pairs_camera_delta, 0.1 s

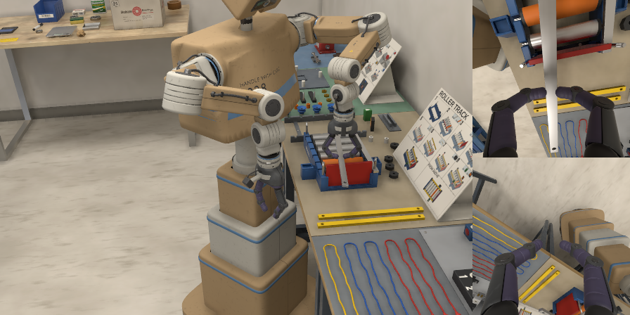R 92 141 1360, 6 86 50, -64 -36 68, 27, tips 0 -22 146, 0 21 147. L 342 5 1655, 5 86 50, 99 1 -11, 12, tips 0 15 129, 0 -14 130. Base. Camera 995, -5 -86 -50

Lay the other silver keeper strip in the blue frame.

R: position x=+1 y=+2 z=-1 rotation rx=+0.1 ry=+0.0 rz=+0.0 grip=+1 thumb thumb_x=+0 thumb_y=+0 thumb_z=+0 | L: position x=+1 y=+1 z=-2 rotation rx=+0.1 ry=+0.0 rz=+0.0 grip=-12 thumb thumb_x=+0 thumb_y=-14 thumb_z=-9 index index_x=+0 index_y=+24 index_z=-17 | base forward=-6 left=+3 turn_left=+0.4
